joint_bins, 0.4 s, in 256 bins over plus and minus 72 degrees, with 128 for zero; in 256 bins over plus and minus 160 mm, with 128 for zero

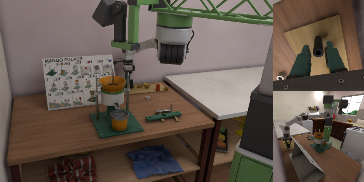R joints 60 86 -117 46 -73 68 -65, 850 -362 69, 0 0 -100, 75 -66 0, 33. Torso joints 407. Base. Camera -175 910 703, 55 -74 -40, -79 -61 4

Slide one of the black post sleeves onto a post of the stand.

128 128 128 128 128 128 128 0 128 128 128 128
